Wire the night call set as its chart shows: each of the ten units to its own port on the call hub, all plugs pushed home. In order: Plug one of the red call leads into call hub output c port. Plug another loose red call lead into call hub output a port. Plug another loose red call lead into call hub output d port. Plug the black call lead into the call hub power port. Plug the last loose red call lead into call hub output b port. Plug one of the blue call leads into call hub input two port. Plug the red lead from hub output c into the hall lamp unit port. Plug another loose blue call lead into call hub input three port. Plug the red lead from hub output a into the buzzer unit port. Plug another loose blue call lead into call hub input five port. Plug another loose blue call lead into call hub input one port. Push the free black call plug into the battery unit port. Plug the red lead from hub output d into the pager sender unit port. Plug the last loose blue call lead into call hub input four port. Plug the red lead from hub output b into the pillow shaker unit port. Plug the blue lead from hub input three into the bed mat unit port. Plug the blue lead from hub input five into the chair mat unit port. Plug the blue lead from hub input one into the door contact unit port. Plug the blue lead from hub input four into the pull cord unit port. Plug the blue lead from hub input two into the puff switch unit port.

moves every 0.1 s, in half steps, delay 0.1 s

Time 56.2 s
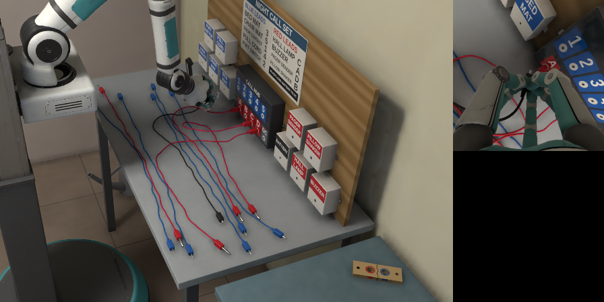C538 R499777677552563558559522422006t500490640i506498637m506508640r498513641l488490642e450637633

R547514408502530499500
R550514409504530498500
R552518412503530497500
R554522418501530497500
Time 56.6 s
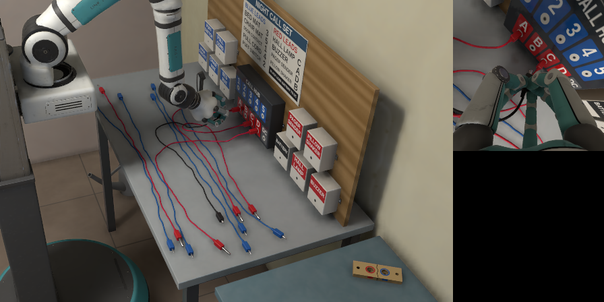C538 R510780657564561546541524412006t500490640i506498637m506508640r498513641l488490642e456642624

R561528428502530499500
R565532444502530499500
R563532470502526499500
R559528494502520499500
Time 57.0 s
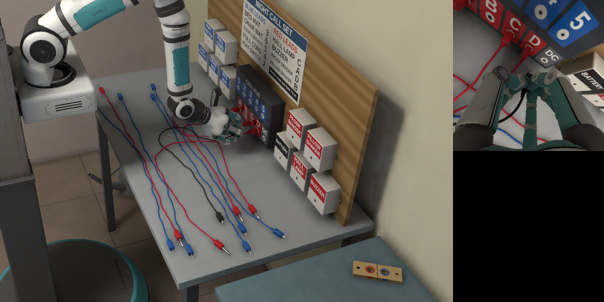C538 R523787643573560532521525405006t500490640i506498637m506508640r498513641l488490642e461649621

R548518510
R534510514
R517502508
hold
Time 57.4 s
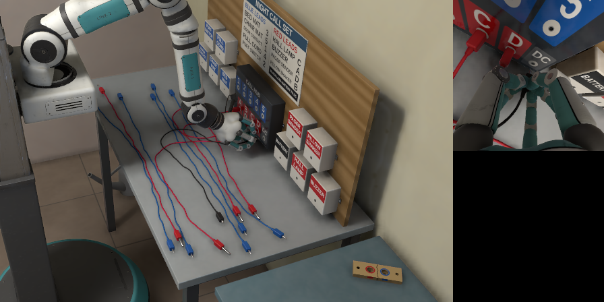C538 R533791645575560528515526404006t500490640i505498637m506507640r498513641l488490642e463654623

hold
hold
R499498498500502500500
Rl525517477
R502498499
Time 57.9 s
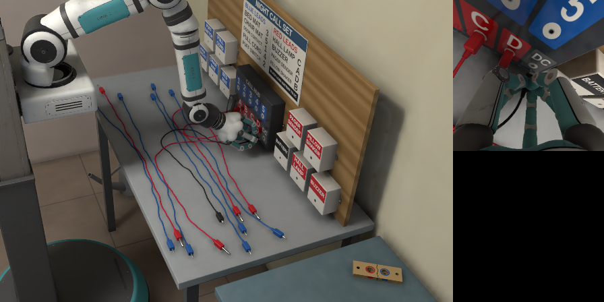C538 R533791645575560527514525404006t500490640i505498637m506507640r498513641l488490642e463654623

R507498501
R510498502
R508498503
R505498502
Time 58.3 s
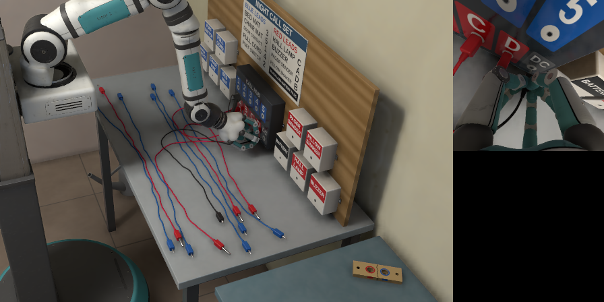C538 R535791645575560527514525404006t500490640i505498637m506507640r498513641l488490642e463654624

R505498502
R505498502
R505496502
R504496500
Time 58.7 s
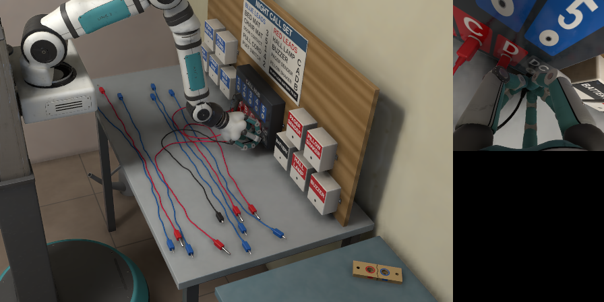C538 R536791646575560527514525404006t500490640i505498637m506508640r498513641l488490642e463654624

hold
Rr510474478
R502498499
hold
R503498501
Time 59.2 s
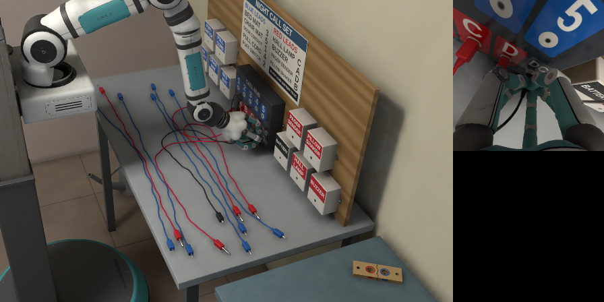C538 R537791646575560527514525404006t500490640i505498637m506507640r498513641l488490642e463655624

R504498500
R507498501
R510498502
R512498503
R516496506
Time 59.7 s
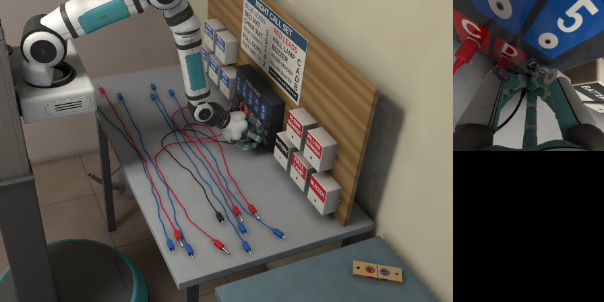C538 R537791646575560527514525404006t500490640i505498637m506508640r498513641l488490642e463655624

R518496507
R520496507
R520496507m485480480r511474477
Rl525516477
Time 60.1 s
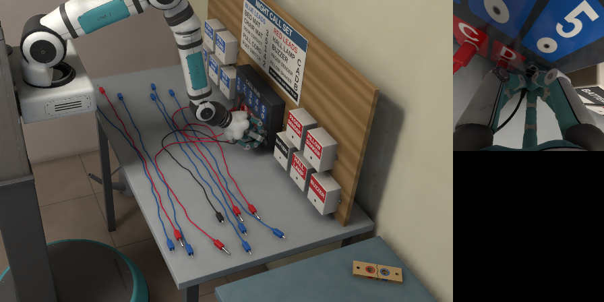C538 R538791647575561527514525404006t500490640i505498637m506508639r497513641l488490642e463655624

R515496504r511474478
R510498502
R507498501
hold
